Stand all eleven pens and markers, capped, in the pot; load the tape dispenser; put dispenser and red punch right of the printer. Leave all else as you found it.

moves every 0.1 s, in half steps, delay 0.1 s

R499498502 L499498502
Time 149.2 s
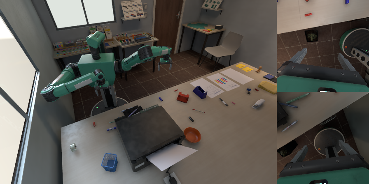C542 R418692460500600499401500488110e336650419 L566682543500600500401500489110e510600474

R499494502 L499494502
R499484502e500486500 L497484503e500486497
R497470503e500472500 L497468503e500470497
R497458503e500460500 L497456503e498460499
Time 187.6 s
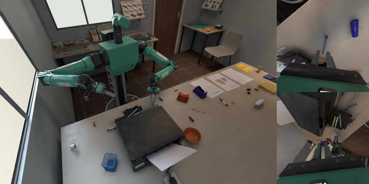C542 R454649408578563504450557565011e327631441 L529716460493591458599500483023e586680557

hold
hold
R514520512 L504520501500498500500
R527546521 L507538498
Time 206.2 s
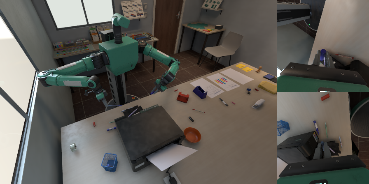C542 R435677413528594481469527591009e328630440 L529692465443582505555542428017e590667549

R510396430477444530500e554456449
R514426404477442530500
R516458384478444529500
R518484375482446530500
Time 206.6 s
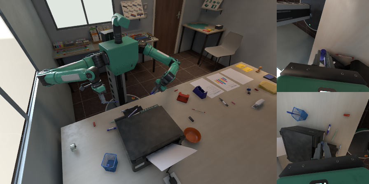C542 R437654394516595474425529559009e342621427 L529692466443582505555542428017e590667549

R517494372482448530500
R519500371484450531500
R517504372487450531500e571480461
R517516372487448534500e574482463
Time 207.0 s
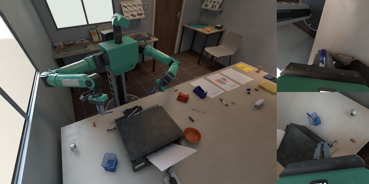C542 R441653369506595469405515527009e352617420 L529692465443582505555542428017e590667549

R516530374487446534500e578488464
R516550387488448535500
R512564400490452533500
R510560424492462528500
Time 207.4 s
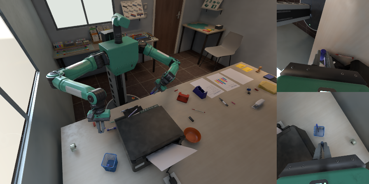C542 R444660341496593463401490487009e369614413 L529692465443582505555542428017e590667549

R505546449496472520500
R501526474497484510500
R501510493497494503500
hold
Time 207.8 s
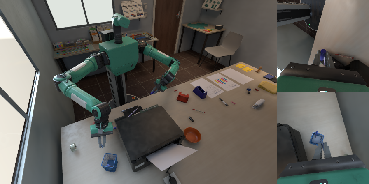C542 R446670329490590459409475466009e378617409 L529692465443582505555542428017e590667549

R500500503
hold
hold
hold
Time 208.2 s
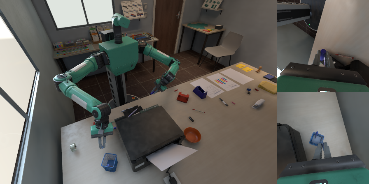C542 R446670328490590458410474466009e378617409 L529692465443582505555542428017e590667549

R504492495489498491508
R508486488477496480500
R511482481467494471500
R515478476459494465500
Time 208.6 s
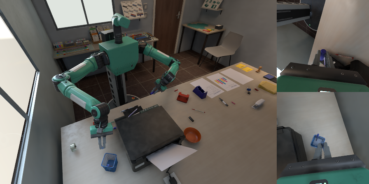C542 R447669327497587451408478467009e374618410 L529692465443582505555542428017e590667549

R515476473456494462500
R515480476456494462500
R513504482462494467500
R508532491471494478500
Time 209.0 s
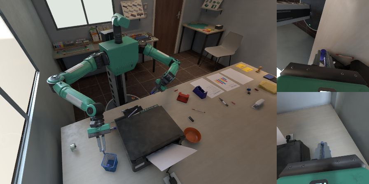C542 R450665321522565427406494467009e362624414 L529692466443582505555542428017e590667549

R503554500482496487500
R500562506e501524498
R498562509498500499500e508516497
R497558510
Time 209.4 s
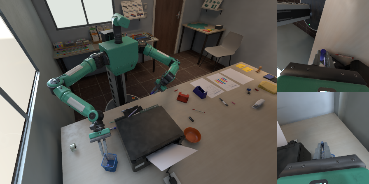C542 R451678320531551419407500464009e359631416 L529692465443582505555542428017e590667549

R497556510
R498554509
R499548507
R500540503
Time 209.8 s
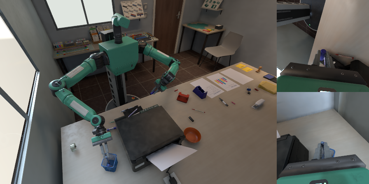C542 R451689321531550419407500464009e359634415 L529692465443582505555542428017e590667549

R501534498502500501500
R502528494506500502500
R503520490507502504500
R505512488506500502500
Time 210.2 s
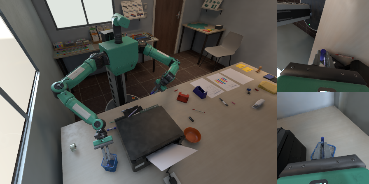C542 R451698320531552421407500464009e362637414 L529692465443582505555542428017e590667549

R505504494
R503500500502500501500
hold
hold
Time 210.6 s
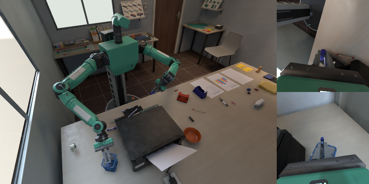C542 R452700318530555422407500464009e365637413 L529692466443582505555542428017e590667549

R500498503500500500510
hold
hold
hold
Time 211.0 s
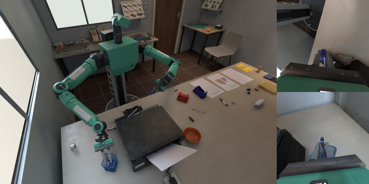C542 R452700318529555422407499464019e365637413 L529692465443582505555542428017e590667549

R499492507
R493476520
R486460538501502498511
R478460563512506486500
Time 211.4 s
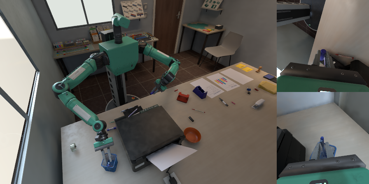C542 R451698320530555422407500464019e363636414 L529692465443582505555542428017e590667549

R472472579525510474500e444482528
R471498583542516460500e444484531
R474524583556520450500
R475536581563526449500
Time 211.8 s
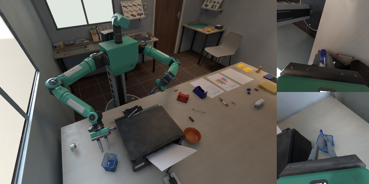C542 R445693335535563431406523474030e350633421 L529692466443582505555542428017e590667549

R475536578566530451500
R473534580566530457500
R474534583568532461500
R474534583571534466500
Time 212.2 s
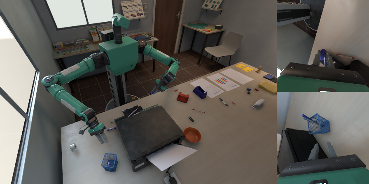C542 R439701353548576456420558515030e340633428 L529692465443582505555542428017e590667549

R472536581574536472500
R472534581576536479500
R472532581577536484500
R472530579574534490500
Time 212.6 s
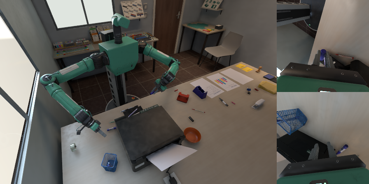C542 R433709370556581487444550566030e334634433 L529692465443582505555542428017e590667549

R473528574571532495500
R479522561557526499500
R486516544541518498500
R493506523523510498500
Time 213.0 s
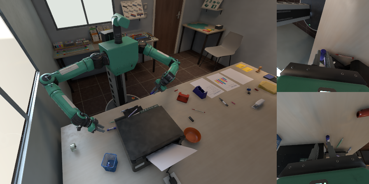C542 R427716386560579514466510593030e331634436 L529692465443582505555542428017e590667549

R497500510
hold
hold
hold
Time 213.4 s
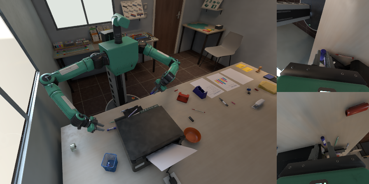C542 R426717389561577519470500595030e331634436 L529692465443582505555542428017e590667549

hold
hold
R502498501
hold
R502498501
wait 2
R516516509500498500500
R532534515
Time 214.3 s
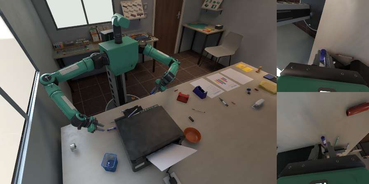C542 R426717389561577519470500595030e331634436 L529692465443582505555542428017e590667549

R535536514500498500500e529504469
R529530512e528502474
R522522508e523506480
R515520510e517510486
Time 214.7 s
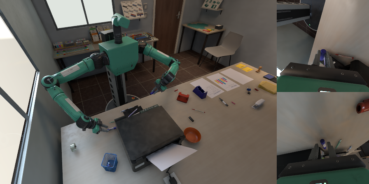C542 R433724391561576520468500595030e337636431 L529692465443582505555542428017e590667549

R509510505e509506492
hold
hold
R502500501500500500470
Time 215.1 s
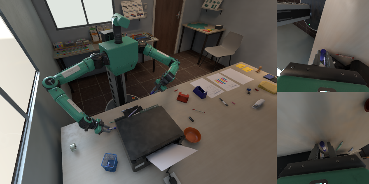C542 R435727392561576520468500595030e338637429 L529692466443582505555542428017e590667549

hold
hold
hold
hold
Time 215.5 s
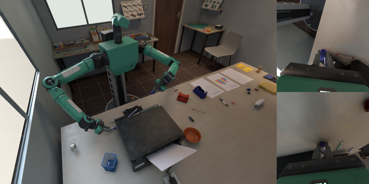C542 R435727392561576521468500595015e338637429 L529692466443582505555542428017e590667549

hold
R502474501 L482500490
R503446503 L461500475
R509422511496496499500 L445498460
R518412518491492495500 L436496455
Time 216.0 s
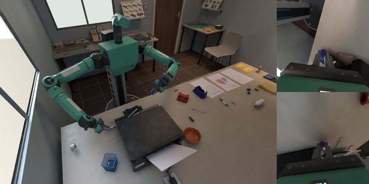C542 R436722392561577520468500595015e337636431 L525693462443582505555543428017e588667545

R535404530484488488500 L437498456
R548404539478486486500 L446500461
R557408547473484485500 L455498469
R565414553472482484500 L466496476
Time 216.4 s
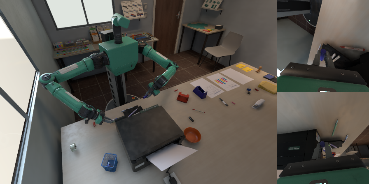C542 R444700399565574515460517590015e331633436 L510693451443582505555543428017e580668530

R573432560469480481500 L481498486
R579456565468480483500 L494500498
R582490568469482484500
R579516565472486486500e541502459 L500498503
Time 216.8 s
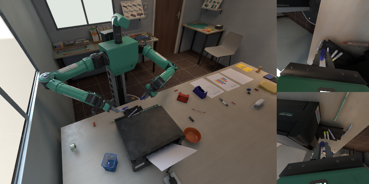C542 R458688410572569509452540578015e332632435 L506693448443582505555542428017e578668527

R569522557479490490500
R559516548485492493500
R548510542
R539502534
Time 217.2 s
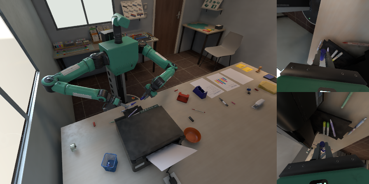C542 R474691422577563505450556566015e342633426 L506693448443582505555542428017e578667527

R523498520498500499500
R508498509
hold
hold
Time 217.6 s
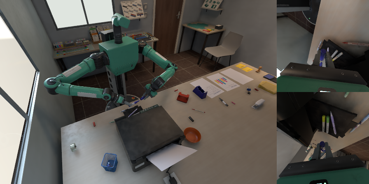C542 R480692427578563505450557565015e347635423 L506693448443582505555542428017e578667527

hold
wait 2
L502498504
hold
hold
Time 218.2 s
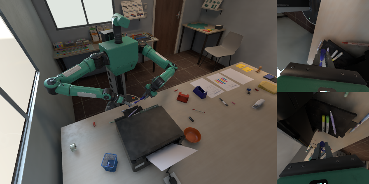C542 R479692427578563505450557565015e347635423 L507693449443582505555542428017e578667527

hold
R503500508 L497496497
R507502514 L495494490
R508500515 L492496491
R511498512 L490498494
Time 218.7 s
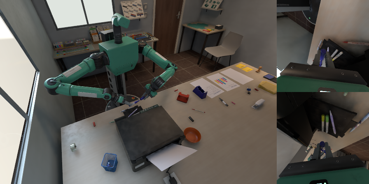C542 R480692428578563505450557565015e347635422 L506692447443582505555543428017e577667526

R512498513 L490498494
R512498513 L488498492
R514498512 L487498494
R512498510500498500500 L488498495499498502500
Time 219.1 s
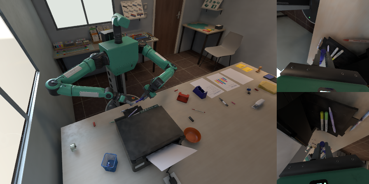C542 R483692430578563505450557565015e350636421 L504692445443582505555543428017e575667523

R511498512501496498500 L490498494497498503500
R512498513503496497500 L488498492496498505500
R513496516 L487498494
L487496494
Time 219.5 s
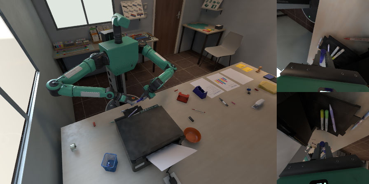C542 R484692431578563505450557565015e351636420 L502692444443582505555543428017e574667522

hold
hold
hold
R507498514501498498500 L493498499497498500500
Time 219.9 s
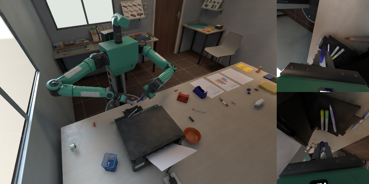C542 R484692431578563505450557565015e351636420 L502692444443582505555543428017e574667522

R502498510500500500500 L499498504498500499518
R502500507
R500500503 L500500503500498500500
hold
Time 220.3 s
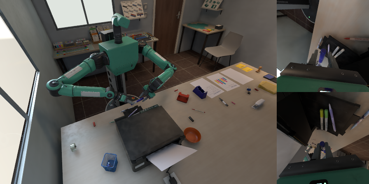C542 R484692431578563505450557565015e351636420 L502692444443582505555542428035e575667522

R496498499 L505494504
R476496485 L523478510
R454490468496498502500 L541462517497502497492
R438462465488494508500 L535464533488516487500
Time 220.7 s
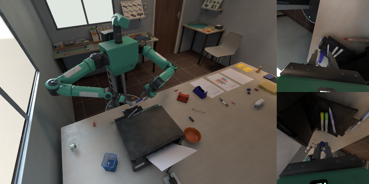C542 R480692428578563505450557565015e349636421 L506689445443582504556542428034e576666523

R431428470480490517500 L517476544478532473500
R436402482473488522500 L492506543470546461500
R445390487468484525500 L475534529465554454500
R447392473465482531500 L487550500468558451500
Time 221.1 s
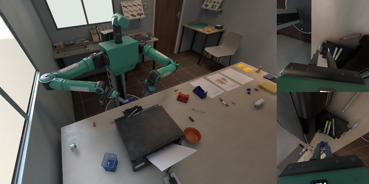C542 R466676422569573499438560550015e337631430 L507688453465594500540515410027e580659526

R447400454464480532500 L512558471473560448500
R448418426464478535500e515474489 L534564448480560446500
R449442403466476537500e524472481 L545566436488560447500
R455464387469476536500 L547564433492558445500
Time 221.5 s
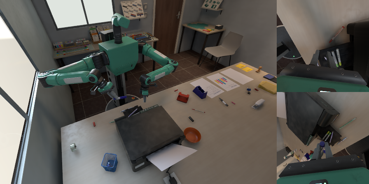C542 R454656408550586487418552523015e336626431 L510702445502600490495491401027e576654517

R460482378473478535500 L546558437496554446500
R467494373474478533500 L536546449498544456500
R471504372476480534500 L526530464501532469500
R478510373477480536500 L514516483500518482500
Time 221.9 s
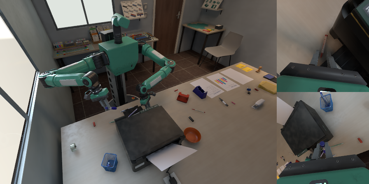C542 R446654381530593478405531499015e343623426 L519714432532593482456498410027e568649508

R485514373477478536500e562480461 L504504495
R495522374479478537500
R502528375480478538500 L500498503
R511538380483478538500
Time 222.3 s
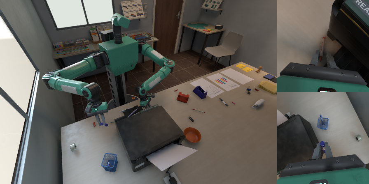C542 R443658353510594468402503479015e355619418 L520715431536591480451500413027e565648506

R517538391486480535500
R515530412488484529500
R513520440490490521500
R506510468492494512500
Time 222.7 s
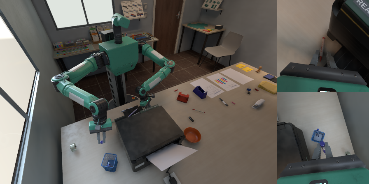C542 R446666331493592460408478467015e374618410 L520716430536591480451500413027e566648506

R503502490
hold
hold
hold
hold
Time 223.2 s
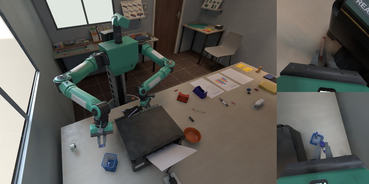C542 R446667328490590458410474466015e378618409 L520715431536591480451500413027e566648506

R508494497492498488508 L507520501
R515492489482498474500 L514542499
R520488483475498462500e454514513 L515544497
R527490481471496454500 L511536496
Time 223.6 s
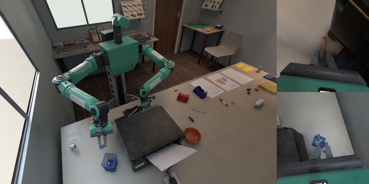C542 R448667327499588452408481466015e375620410 L522720430536591481452500413027e565650506

R524508484473496458500 L510528498
R516532490476496469500 L510522498499500502497
R510554498485498484500 L507512501
R505566507492498493500
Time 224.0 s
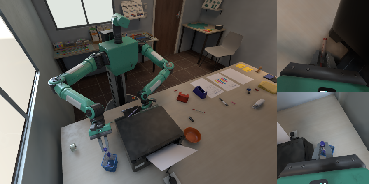C542 R453669323525573437406502465015e364625413 L524727429536591480452500413027e565653507

R503566508 L503504500500500500497
R499560507499500502500
R501558508 L501504498500502500497
R501556508
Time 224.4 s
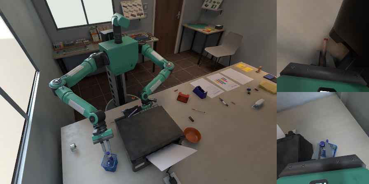C542 R454684324527570435407503464015e364630413 L524727429536591481452500412022e565653507

R499550507 L502504501497500500497
R499542504501500498500
R501536498503500500500e517506493 L502504501500500500497
R502530494506500500500
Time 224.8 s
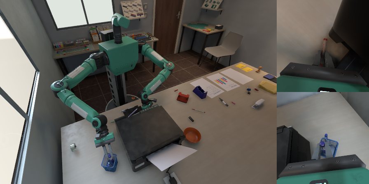C542 R453695325528571435407503464015e364634413 L524727429536591480451500413015e565653507

R503520490507500501500 L500504500499500502497
R503514487507500501500
hold
R501498498
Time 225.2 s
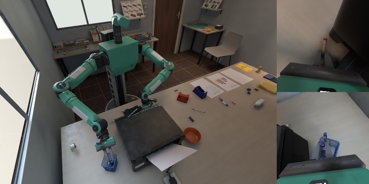C542 R454701322527574438407505464015e368635412 L524727429535591480451500413013e565653507

hold
hold
R502498504500500500511 L510494516500500500494
R500494506 L518482531500500500494
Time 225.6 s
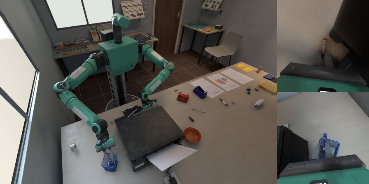C542 R454701322527574439407505464015e369635411 L525727429535591480451500413013e565653507

R494474516 L515450526499498502494
R487448531 L509422521503494503500
R475434547502506494500 L517408536515478507500
R466432558506516487500 L528406556526462512500
